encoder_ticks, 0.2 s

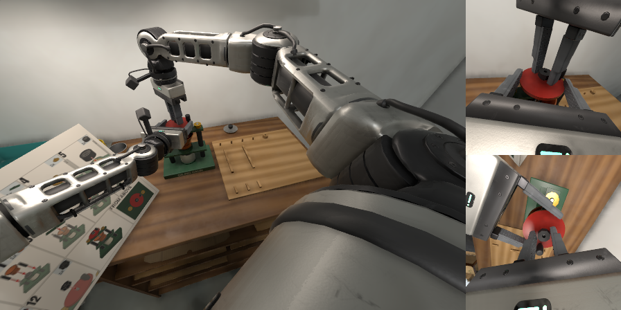R joints 99 33 -98 63 -82 91 -62, 568 -248 217, 0 0 -100, 100 1 0, 28. L joints 77 -5 -101 67 -16 -24 -77, 564 -244 199, 64 -75 -17, -76 -65 0, 81. Torso joints 403. Base. Head -44 44. Camera 99 -57 500, 52 -50 -69, -70 -72 0
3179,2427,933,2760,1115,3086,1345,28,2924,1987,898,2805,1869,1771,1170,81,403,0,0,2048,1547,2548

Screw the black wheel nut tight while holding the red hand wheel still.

3171,2428,947,2762,1105,3090,1073,0,2920,1989,898,2805,1865,1772,1171,60,403,0,0,2048,1548,2548
